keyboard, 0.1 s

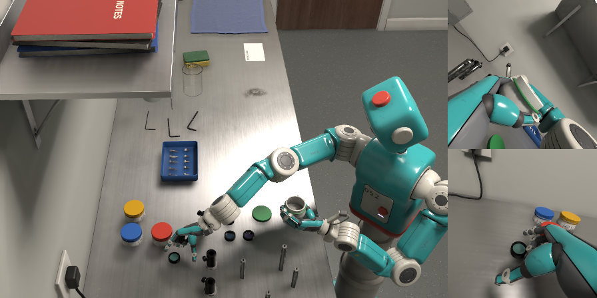R -99 1086 751, -26 74 -62, -94 -5 34, 47, tips 10 -8 81, 10 70 82, 4 28 49, -6 26 44, -14 26 40. L 182 975 827, -56 -40 73, 80 0 61, 39, tips 10 -8 83, 14 -63 84, 3 -52 84, -9 -55 81, -19 -57 72. Camera 1114, 1 69 72, 100 -1 0

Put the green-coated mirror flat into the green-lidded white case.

R> f5 x1 L> x15 ring 0 -2 0
